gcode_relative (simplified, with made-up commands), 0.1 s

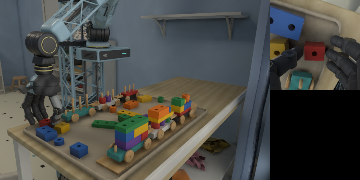R 415 -649 42, -5 -1 -100, -99 -16 5, 47, tips 0 -37 176, 30 38 178, 0 33 178, -30 38 178. Base. Camera 1096 -1063 357, -54 80 -26, 82 57 2

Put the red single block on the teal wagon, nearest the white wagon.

G91 G1 X0.0 Y0.0 Z0.0 A0.0 B0.0 C0.0 S23.7
M100 (thumb) 0.0 1.3 0.1
M100 (middle) 0.0 -4.4 0.2
